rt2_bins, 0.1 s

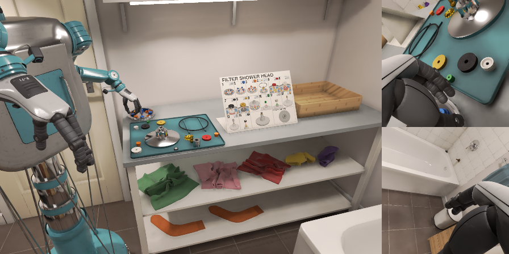R 524 -217 1229, 0 0 -100, 100 0 0, 96, tips 15 -12 123, 21 106 124, 4 106 125. L -48 573 868, -1 0 -100, -96 -27 1, 28, tips 15 -26 125, 24 -68 125, 7 -69 126. Base. Camera 898 -427 1465, -43 77 -47, 88 48 -3

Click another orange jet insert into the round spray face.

0 128 128 128 128 128 128 0 128 128 128 128 128 128 128 128 128 143 112 129 129 127 123 180 128 128 128 128 128 128 128 128 128 128 128 128
